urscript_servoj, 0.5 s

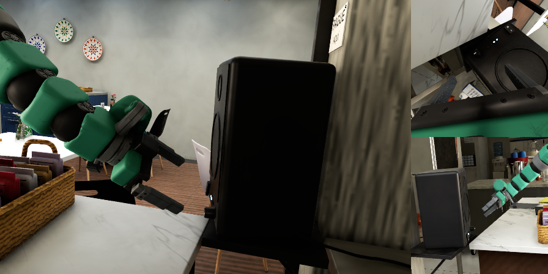R joints 38 17 -27 18 -61 -15 100, 803 55 118, 67 51 -54, -26 84 47, 110. Torso joints 382. Camera 963 -470 310, -20 96 -18, 97 22 7
servoj([0.6620, 0.3002, -0.4690, 0.3102, -1.0647, -0.2609, 1.7511])
rq_move(0)
set_torso([0.382])

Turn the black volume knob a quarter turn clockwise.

halt
